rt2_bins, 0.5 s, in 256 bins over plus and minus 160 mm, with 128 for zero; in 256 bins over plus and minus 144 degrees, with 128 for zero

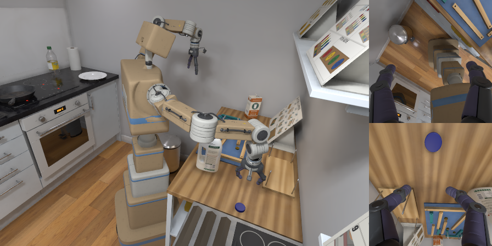R 359 -583 148, 22 18 -96, -71 70 -3, 63, tips 0 -44 146, 0 36 146. L 359 197 432, 0 0 -100, 0 -100 0, 126, tips 0 75 146, 0 -74 147. Base. Camera -207 -1142 837, 32 80 -50, 94 -34 7

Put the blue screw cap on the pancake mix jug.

0 110 101 83 120 138 128 131 128 126 128 128 140 130 128 128 128 128 128 128 0 128 128 128 128 128 128 128 128 128
